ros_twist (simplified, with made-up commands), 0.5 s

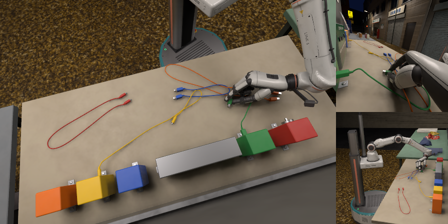R 627 -351 824, -10 -57 -81, -88 -34 34, 0, tips 34 77 168, 32 106 183, 9 61 105, -14 57 94, -30 55 84. Base. Camera 689 -740 1510, -29 16 -94, 60 80 -4

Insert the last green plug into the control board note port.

twist: {linear: {x: -0.001, y: 0.000, z: 0.019}, angular: {x: 0.00, y: 0.00, z: 0.00}}
gripper: {position: 0.000}
thumb: {thumb_x: 0.003, thumb_y: 0.004, thumb_z: -0.002}
index: {index_x: 0.000, index_y: -0.009, index_z: 0.000}
middle: {middle_x: 0.000, middle_y: 0.000, middle_z: 0.000}
ring: {ring_x: 0.000, ring_y: 0.000, ring_z: 0.000}
little: {little_x: 0.000, little_y: 0.000, little_z: 0.000}
cmd_vel: {linear: {x: 0.000, y: 0.000}, angular: {z: 0.000}}
